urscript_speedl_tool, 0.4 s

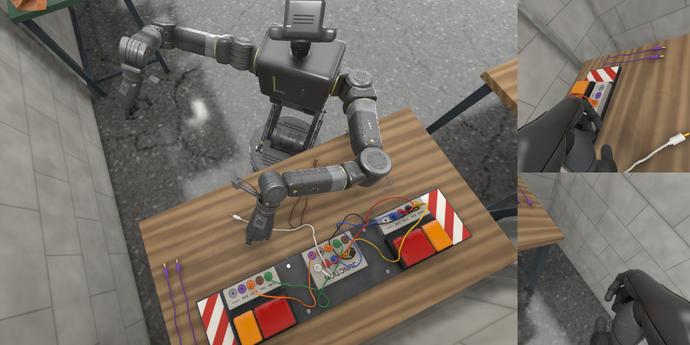R -456 739 477, 0 100 0, -70 0 -71, 15, tips 17 26 107, 17 68 108, 6 43 74, -10 40 66, -22 39 59. L -40 813 68, -2 100 0, 36 1 93, 15, tips 17 -26 106, 17 -69 107, 7 -43 74, -10 -40 66, -22 -39 60. Base. Camera 1781, -3 95 31, 100 4 0

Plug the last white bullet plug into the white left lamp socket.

speedl(in_tool([-0.001, -0.001, 0.000, 0.00, 0.00, 0.00]), a=5) # right
rq_move(216) # right
set_thumb([0.000, 0.000, 0.000]) # right
set_index([0.000, 0.000, 0.000]) # right
set_middle([0.000, 0.000, 0.000]) # right
set_ring([0.000, 0.000, 0.000]) # right
set_little([0.000, 0.000, 0.000]) # right
speedl(in_tool([0.141, 0.029, 0.111, -0.01, 0.71, -0.01]), a=5) # left
rq_move(215) # left
set_thumb([0.000, 0.000, 0.000]) # left
set_index([0.000, 0.000, 0.000]) # left
set_middle([0.000, 0.000, 0.000]) # left
set_ring([0.000, 0.000, 0.000]) # left
set_little([0.000, 0.000, 0.000]) # left
set_base([0.000, 0.000, 0.000])
